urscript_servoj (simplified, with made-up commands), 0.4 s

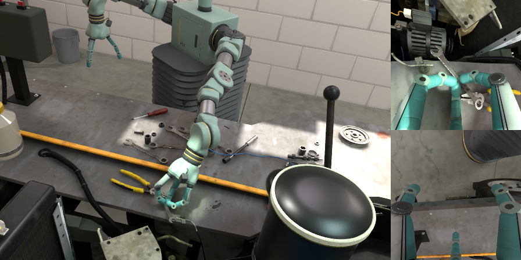R joints 113 25 -97 90 -107 115 116, 508 -106 122, 0 0 -100, 0 100 0, 142, tips 0 -82 147, 71 41 147, -71 41 147. L joints 92 31 119 15 71 65 -94, 704 624 -8, 62 7 -78, 74 -38 55, 4, tips 0 16 134, 6 -4 132, -6 -3 132. Torso joints 174. Camera 1146 1161 796, -56 -57 -60, -75 65 9
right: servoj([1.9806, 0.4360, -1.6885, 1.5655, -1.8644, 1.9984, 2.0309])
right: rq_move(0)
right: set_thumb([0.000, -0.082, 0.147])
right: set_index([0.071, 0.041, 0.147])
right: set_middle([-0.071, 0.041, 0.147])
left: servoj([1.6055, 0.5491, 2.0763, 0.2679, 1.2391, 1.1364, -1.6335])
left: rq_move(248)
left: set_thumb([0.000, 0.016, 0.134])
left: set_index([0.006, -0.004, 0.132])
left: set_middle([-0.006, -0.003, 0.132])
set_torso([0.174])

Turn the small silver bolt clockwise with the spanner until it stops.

right: servoj([1.9842, 0.4368, -1.6873, 1.5665, -1.8629, 2.0016, 2.0299])
left: servoj([1.6391, 0.5559, 2.0359, 0.3081, 1.2126, 1.2620, -1.6131])
left: rq_move(255)
left: set_thumb([0.000, 0.012, 0.131])
left: set_index([0.002, -0.001, 0.130])
left: set_middle([-0.003, -0.002, 0.129])
set_torso([0.172])
